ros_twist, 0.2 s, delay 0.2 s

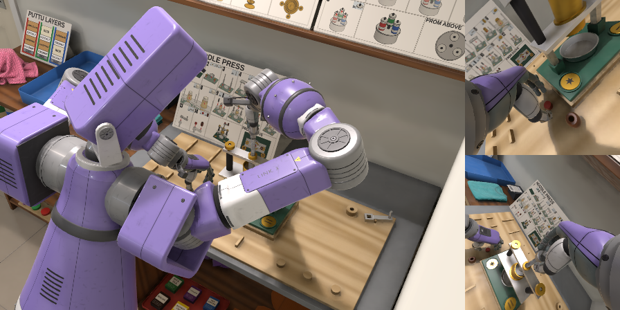R 487 -103 313, 0 -1 -100, 85 53 0, 30, tips 15 24 124, 24 69 126, 6 69 125, -10 41 64. L 448 57 49, 0 -1 -100, -96 28 0, 45, tips 15 -17 124, 24 -76 125, 6 -77 125, -10 -40 66. Base. Camera -414 -585 1100, 65 39 -65, 52 -85 1

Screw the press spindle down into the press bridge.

right_twist: {linear: {x: 0.001, y: -0.002, z: -0.001}, angular: {x: -0.03, y: -0.02, z: 1.82}}
right_gripper: {position: 0.029}
right_thumb: {thumb_x: 0.000, thumb_y: 0.000, thumb_z: 0.000}
right_index: {index_x: 0.000, index_y: 0.000, index_z: 0.000}
right_middle: {middle_x: 0.000, middle_y: 0.000, middle_z: 0.000}
right_ring: {ring_x: 0.000, ring_y: 0.000, ring_z: 0.000}
left_twist: {linear: {x: 0.000, y: 0.000, z: 0.000}, angular: {x: 0.00, y: 0.00, z: 0.00}}
left_gripper: {position: 0.044}
left_thumb: {thumb_x: 0.000, thumb_y: 0.000, thumb_z: 0.000}
left_index: {index_x: 0.000, index_y: 0.000, index_z: 0.000}
left_middle: {middle_x: 0.000, middle_y: 0.000, middle_z: 0.000}
left_ring: {ring_x: 0.000, ring_y: 0.000, ring_z: 0.000}
cmd_vel: {linear: {x: 0.000, y: 0.000}, angular: {z: 0.00}}
